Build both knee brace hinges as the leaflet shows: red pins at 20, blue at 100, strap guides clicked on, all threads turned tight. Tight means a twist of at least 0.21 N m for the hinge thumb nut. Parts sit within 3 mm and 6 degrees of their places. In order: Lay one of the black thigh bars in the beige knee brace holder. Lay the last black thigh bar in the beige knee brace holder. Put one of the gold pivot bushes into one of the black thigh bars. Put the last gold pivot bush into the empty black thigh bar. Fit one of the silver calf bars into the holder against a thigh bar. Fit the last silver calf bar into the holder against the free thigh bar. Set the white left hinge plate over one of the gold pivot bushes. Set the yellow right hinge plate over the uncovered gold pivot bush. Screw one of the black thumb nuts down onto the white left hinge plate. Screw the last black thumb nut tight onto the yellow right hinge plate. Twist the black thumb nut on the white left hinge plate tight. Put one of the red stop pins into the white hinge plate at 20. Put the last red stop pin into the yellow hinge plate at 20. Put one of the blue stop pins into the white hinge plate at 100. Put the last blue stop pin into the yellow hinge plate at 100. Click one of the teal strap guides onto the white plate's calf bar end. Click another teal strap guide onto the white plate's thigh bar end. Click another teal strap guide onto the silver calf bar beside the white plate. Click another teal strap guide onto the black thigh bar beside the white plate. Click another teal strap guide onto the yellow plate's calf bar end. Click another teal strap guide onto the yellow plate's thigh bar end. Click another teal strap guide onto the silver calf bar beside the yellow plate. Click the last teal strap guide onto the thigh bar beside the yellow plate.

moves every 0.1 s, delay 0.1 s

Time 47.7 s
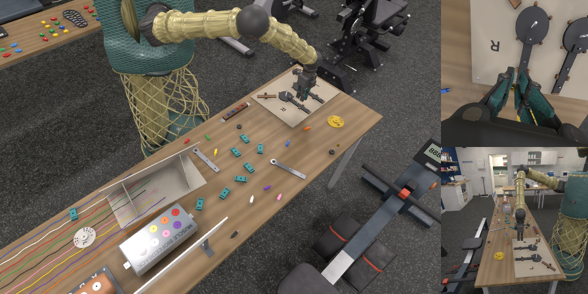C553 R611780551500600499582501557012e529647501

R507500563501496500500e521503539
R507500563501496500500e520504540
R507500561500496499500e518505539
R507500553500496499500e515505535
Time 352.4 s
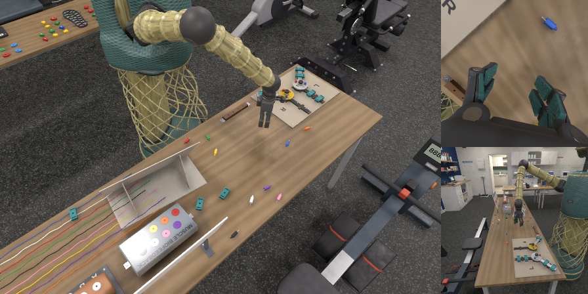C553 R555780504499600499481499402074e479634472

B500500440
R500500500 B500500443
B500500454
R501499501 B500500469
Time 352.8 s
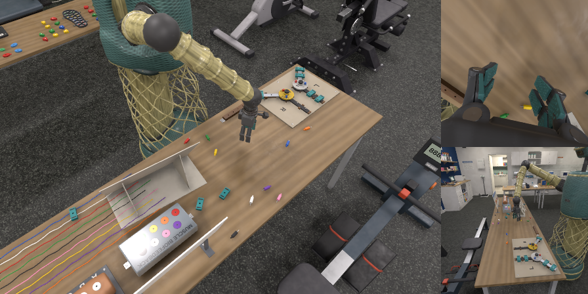C553 R531780482500600500464500407074e451634463

R502499502
R503500503500500500500
R502500502
hold
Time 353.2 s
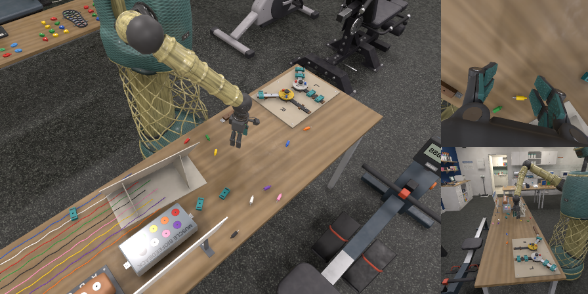C553 R523780476500600500459500409074e442634461

hold
hold
hold
R500500495
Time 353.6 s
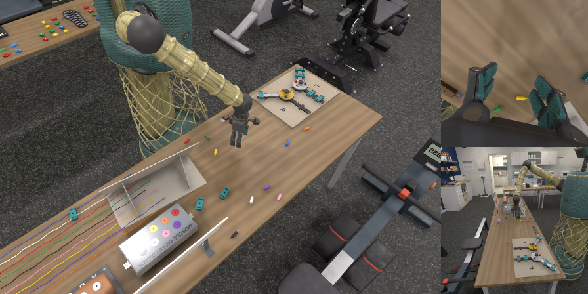C553 R523780476500600500459500409074e442634461

R500499486500501500500
R500500474500502500500
R501500462500503500500e486511489
R500500450500504500500e481515485
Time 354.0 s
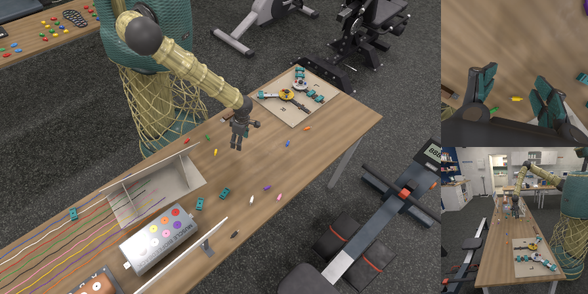C553 R523780470500600500458500409074e440636460

R497500442500505500500e479517485
R491500440500505500500e477516486
R485499441499505500500e475514487
R479499444499505500500e473512488
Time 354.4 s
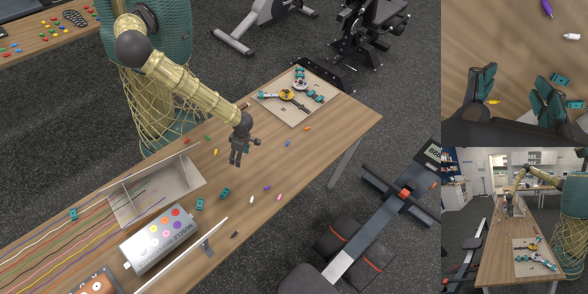C553 R521780445500600501451501413074e431643453

R474500448499505500500e473511489
R476503456499504500500e477511491
R480508464499503500500
R487518477
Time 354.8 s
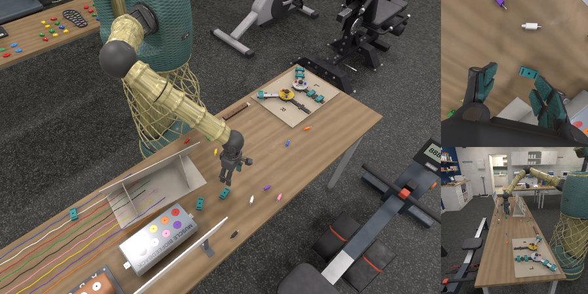C553 R511781423500600501445501416074e419649448

R493524489499501500500
R498522496
R500516500
R500507501
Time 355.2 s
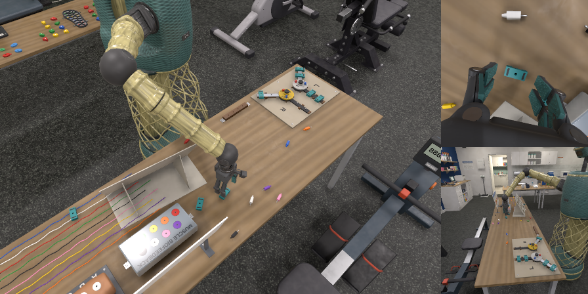C553 R506790416500600500444500417074e419655446

hold
R501499501
hold
hold
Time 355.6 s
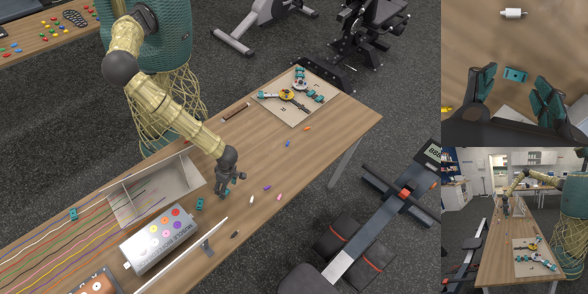C553 R506792416500600500444500417074e420655446

hold
R499504501
R499510500500500500493e500509497
R499517500
R499521500
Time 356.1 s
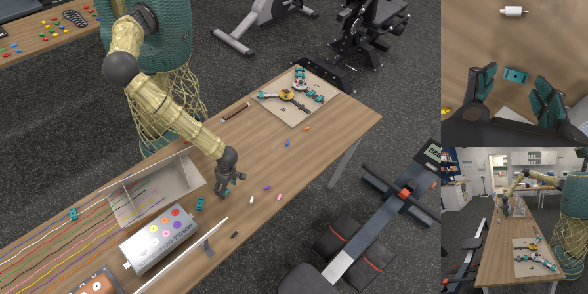C553 R506794416500600500444500417071e421657446

R499519500
R499513501
R500506501
hold
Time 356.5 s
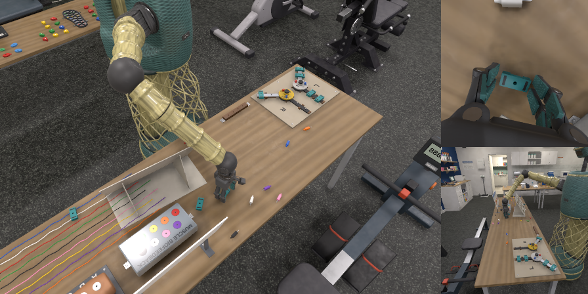C553 R506802415500600500444500417067e424661445

hold
R500499500500500500460
R500499500500500500460
R500500501500500500460
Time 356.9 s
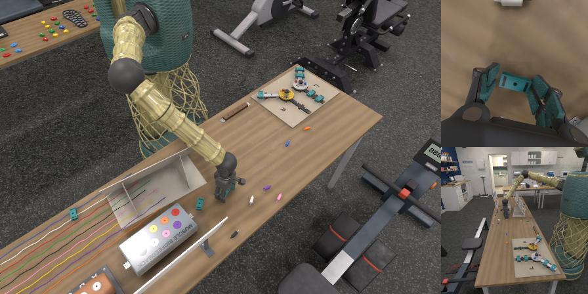C553 R506803415500600500444500417062e424662445

R500501501500500500490
R500500501500500500490
R500500501500500500490
hold
hold
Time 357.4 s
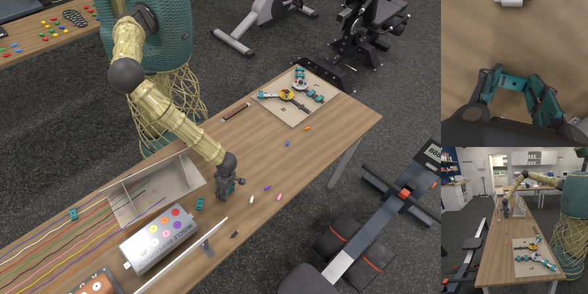C553 R506803416500600500444500417055e424662445

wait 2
R500494500
R500485501
R502472503e488488501
R506461507e488482503
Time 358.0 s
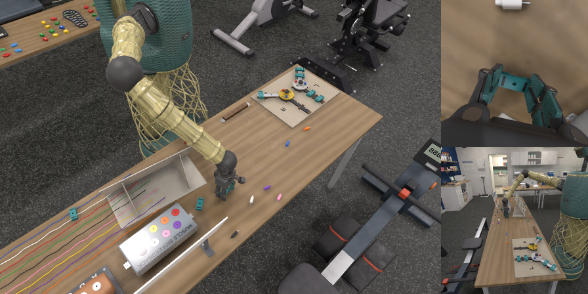C553 R506798416500600500444500417055e423660445

R513459516501501500500
R522463525501502500500
R531475536500502501500
R538486543500503500500e533484514
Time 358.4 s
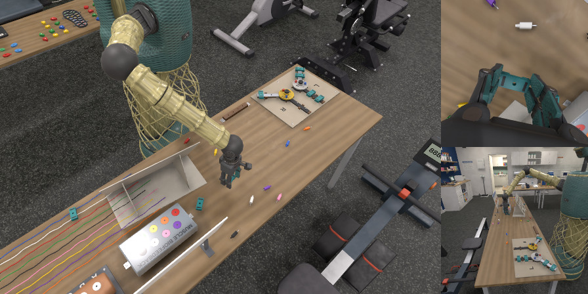C553 R513782423501600500442500418055e421650448

R541494547500503500500e538491514
R541498547500503500500e540493515
R542500549500502500500e543494518
R542500549501502500500e542496519
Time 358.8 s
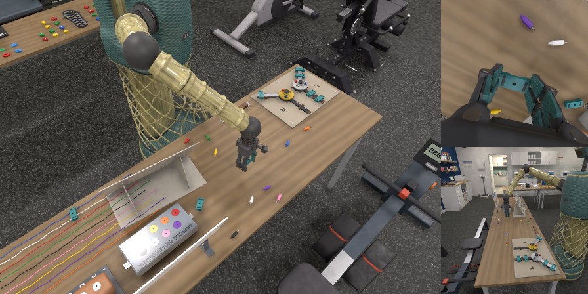C553 R531780443500600500439500421055e438645455

R542499549501503499500e542497521
R542499548500503499500e541498522
R541500548500503500500e542500524
R542500548500503500500e541501526
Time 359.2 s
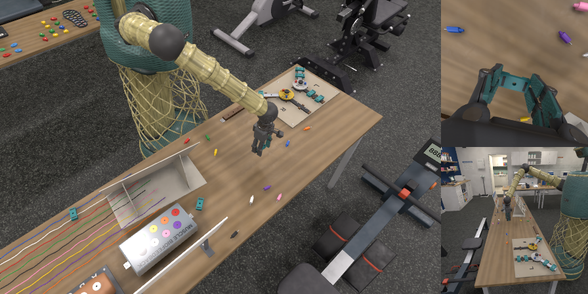C553 R550780464500600500435500424055e457643464

R542500548e540503527
R541499548500502499500e539504528
R541499547500503499500e537504529
R541500548500503499500e537507530
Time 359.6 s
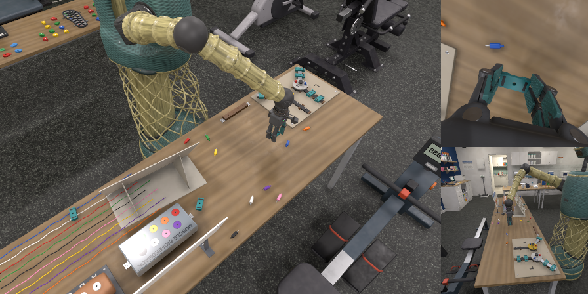C553 R569780485500600500432500426055e476644476

R542500548500503500500e536509532
R542499548500503500500e535511533
R541500548500503499500
R541499548500503499500
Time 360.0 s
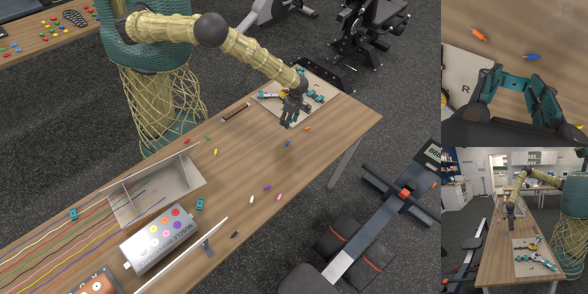C553 R588780506500600500429500430055e492648490

R541500547e531516536
R542500547500502499500e529519535
R541500547501503499500e528520536
R540501546500503499500e527522538
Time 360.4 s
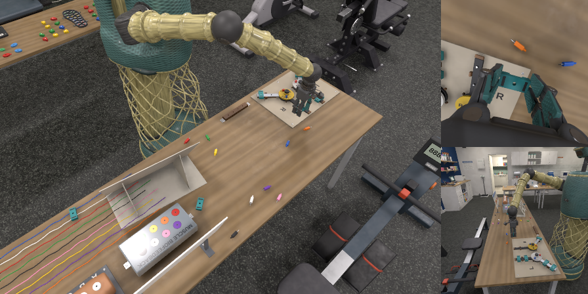C553 R607780526500600500426500432055e507655506

R534507539500502499500
R526516530500502499500
R516525518
R508531509
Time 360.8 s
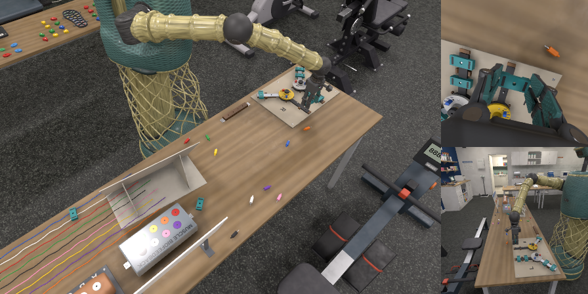C553 R621785542500600500424500435055e517666521

R503526502
R501517500
R500508500500500500500
R499502500
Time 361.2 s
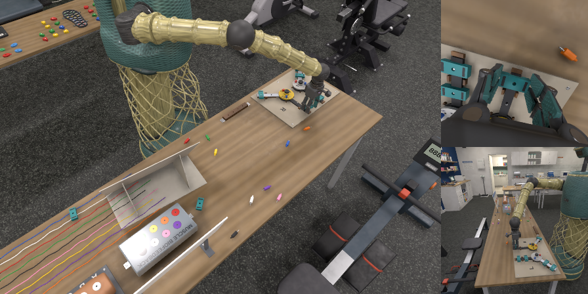C553 R622795543500600500424501435055e521674524

hold
hold
hold
R500500500
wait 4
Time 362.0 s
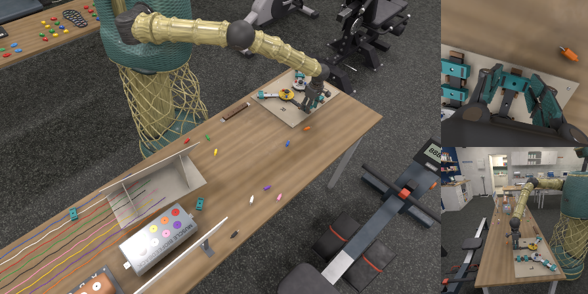C553 R622795543500600500424500435055e521675524

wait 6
R497501502
R495502504
R494502505
R495502504
R497504503e501503499
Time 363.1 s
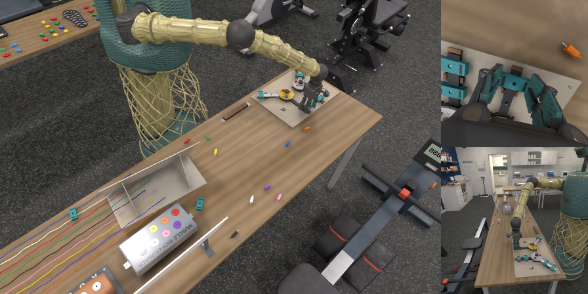C553 R621796545500600500424500435055e521674524

R499507501e502508499
R500509500e501507500
R500509500e502507501
R500511500e502508502
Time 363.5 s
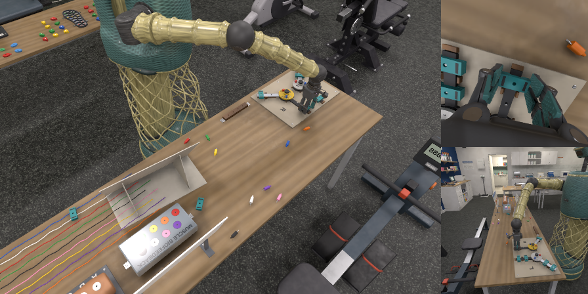C553 R620798545500600501424501435055e521675524

R500515500e502510502
R500519500e502513501
R500520500
R500509500
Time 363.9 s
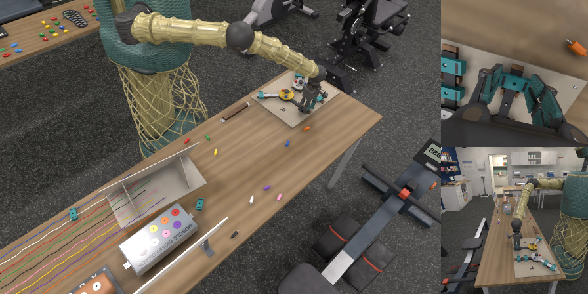C553 R620800545500600500424501435055e521678524

R500502500
R500499500
R500497500
hold
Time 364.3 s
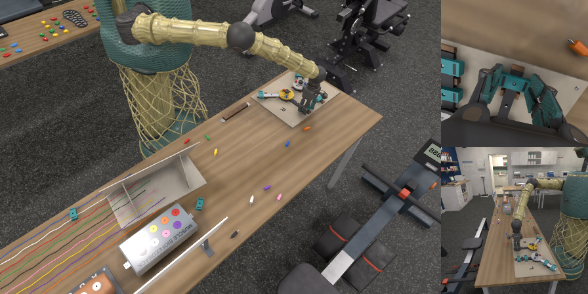C553 R620799545500600500424500435055e521676524

hold
hold
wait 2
R500501500
R500502500
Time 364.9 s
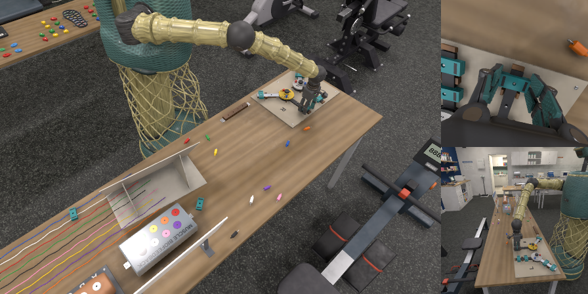C553 R620799545501600500424500435055e521676525

R500502500
R500501500500500500513
hold
hold
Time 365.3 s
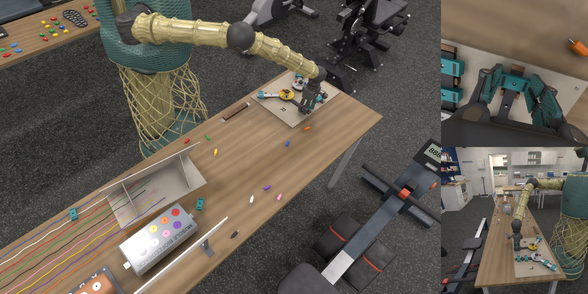C553 R620799545500600500424500435057e521676525

hold
hold
hold
R500494500
R499485500
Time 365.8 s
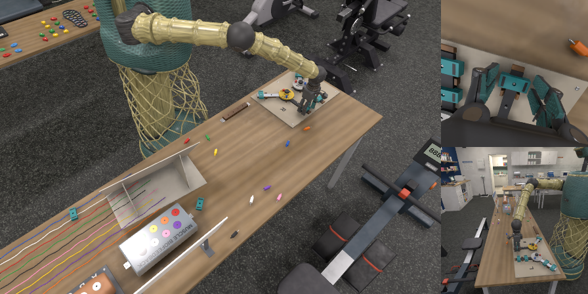C553 R620800545500600500424500435068e521677525

R498472498
R496463496500499500506e492473492
R490463488500498500500e488471484
R482471478500497501500e483471477
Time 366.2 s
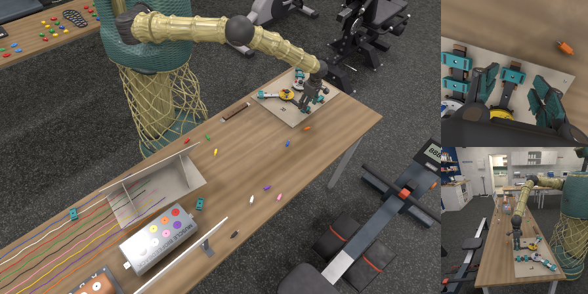C553 R619789544501600500424501435068e519668523

R473482465500496501500e479474469
R465492456500495500500e476478462
R461498452500494500500e472481459
R460499450500494501500e471484460
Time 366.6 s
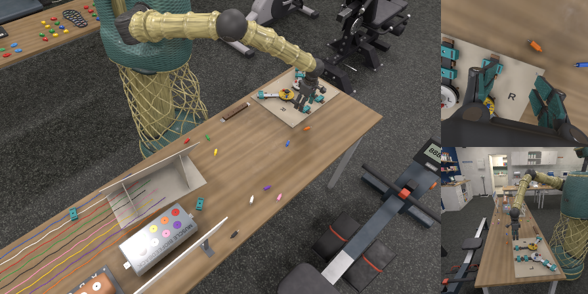C553 R608780531501600500429500430074e509656510

R461500450500494501500e470487461
R461500450500494501500e468490461
R460500451500494500500e466491462
R459499451500494500500e465491464
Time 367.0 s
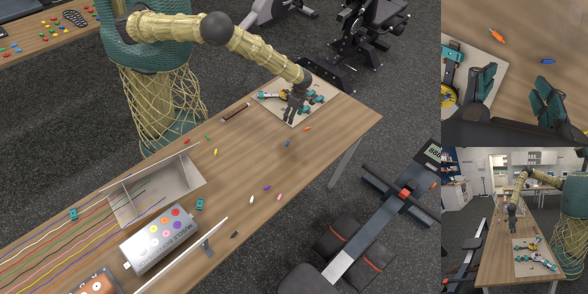C553 R590780509500600500436500424074e495650492

R459500452500494501500e465493466
R459500452500493501500e463493468
R459500452500493501500e462495469
R458500453500494501500e459497469
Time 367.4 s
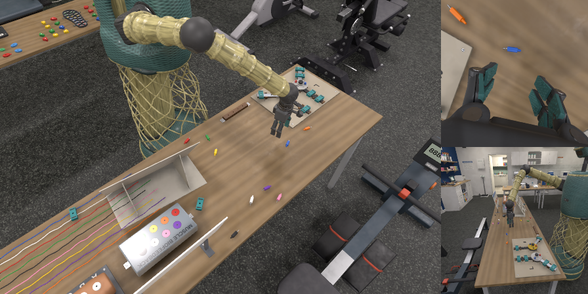C553 R571780488501600500444500417074e479646477

R457499454500494500500e458497471
R456500454500494500500e457498473
R457499455500494501500e457500475
R456499455499494501500e456501476
